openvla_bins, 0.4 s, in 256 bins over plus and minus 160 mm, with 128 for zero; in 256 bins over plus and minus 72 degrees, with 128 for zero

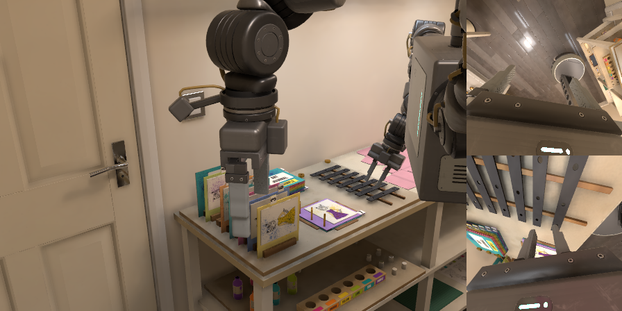R 482 87 1583, -37 87 32, 79 48 -39, 31. L 25 64 604, 4 93 35, 25 -35 90, 110. Base. Camera 1521, -4 -93 -35

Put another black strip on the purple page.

144 136 134 125 155 114 73 128 128 128 128 128 128 255 128 128 128
